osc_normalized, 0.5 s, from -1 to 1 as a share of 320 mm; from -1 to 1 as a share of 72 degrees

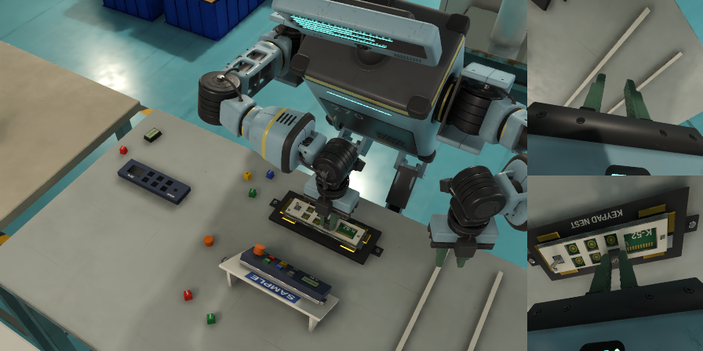R 438 66 45, 0 0 -100, 0 100 0, 13. L 453 339 128, -1 0 -100, -49 87 0, 30. Base. Camera 1125 365 1042, -55 -38 -75, -54 84 -3

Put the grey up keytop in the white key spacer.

[-0.003, -0.001, -0.015, 0.005, 0.000, 0.005, 0.85, 0.000, 0.000, 0.000, 0.000, 0.000, 0.000, 0.45, 0.000, 0.000, 0.000]
